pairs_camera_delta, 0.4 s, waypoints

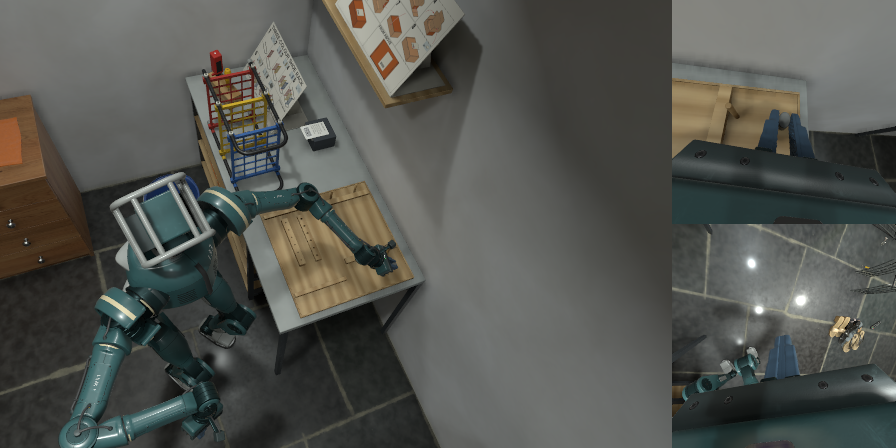R -394 608 1464, -25 73 64, -58 41 -70, 0. L 226 159 1982, 59 23 78, 27 85 -45, 15. Base. Camera 1854, 14 -49 -86

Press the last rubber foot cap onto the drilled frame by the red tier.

R: grip=+1 | L: position x=+12 y=-77 z=-143 rotation rx=-12.7 ry=+0.2 rz=-6.4 grip=-4 | base forward=+0 left=+0 turn_left=+0.0
